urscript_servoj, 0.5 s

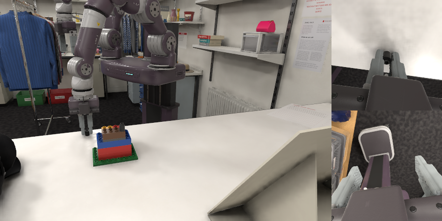R joints -4 -17 22 120 0 55 4, 306 -171 269, 0 0 -100, 0 -100 0, 94. L joints -1 38 25 94 1 23 59, 454 178 20, 0 0 -100, 85 -52 1, 14. Torso joints 844. Base. Camera 827 844 364, -73 -59 -34, -64 77 3
servoj([-0.0720, -0.2934, 0.3896, 2.0878, 0.0002, 0.9581, 0.0718]) # right
rq_move(0) # right
servoj([-0.0246, 0.6595, 0.4441, 1.6370, 0.0101, 0.3959, 1.0382]) # left
rq_move(216) # left
set_torso([0.844])
set_base([0.000, 0.000, 0.0000])

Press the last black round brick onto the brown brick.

servoj([0.0331, 0.6022, 0.4111, 1.6503, 0.0098, 0.4730, 0.9811]) # left
rq_move(238) # left
